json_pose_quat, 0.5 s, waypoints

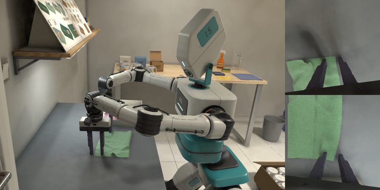R 508 -117 14, -2 8 -100, 98 -21 -3, 37. L 539 95 13, -3 -3 -100, 99 -10 -3, 37. Base. Camera 451 1064 632, -10 -94 -33, -99 9 5
{"right": {"position": [0.508, -0.117, 0.014], "rotation": [0.035, -0.778, -0.627, -0.018], "gripper": 0.037}, "left": {"position": [0.539, 0.095, 0.013], "rotation": [0.001, -0.741, -0.672, 0.022], "gripper": 0.037}, "base": [0.000, 0.000, 0.000]}

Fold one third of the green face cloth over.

{"right": {"position": [0.508, -0.117, 0.013], "rotation": [0.036, -0.778, -0.627, -0.018], "gripper": 0.034}, "left": {"position": [0.538, 0.095, 0.011], "rotation": [-0.002, -0.740, -0.672, 0.025], "gripper": 0.029}}
